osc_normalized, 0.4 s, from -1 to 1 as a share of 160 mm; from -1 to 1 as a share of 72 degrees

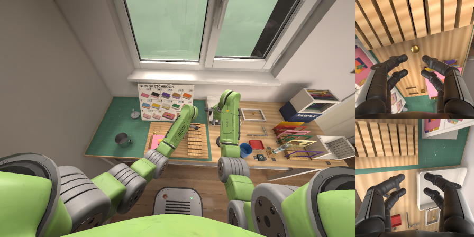R 574 -216 188, 25 4 -97, 97 -1 25, 39, tips 19 -28 147, 18 28 147, -18 28 147, -18 -28 147. L 515 -8 82, 4 14 -99, -96 27 0, 29, tips 18 23 146, 18 -23 147, -18 -23 146, -18 23 146. Base. Head 2 55. Camera 106 2 834, 58 2 -82, 4 -100 0

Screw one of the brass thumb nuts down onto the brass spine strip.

[0.000, 0.000, 0.000, 0.000, 0.000, 0.000, 0.37, 0.000, 0.000, 0.000, 0.000, 0.000, 0.000, 0.000, 0.000, 0.000, 0.000, 0.000, 0.000, -0.002, 0.005, -0.239, 0.000, 0.000, 0.000, 0.54, 0.000, 0.000, 0.000, 0.000, 0.000, 0.000, 0.000, 0.000, 0.000, 0.000, 0.000, 0.000, 0.000, 0.000, 0.000, 0.000, 0.000]
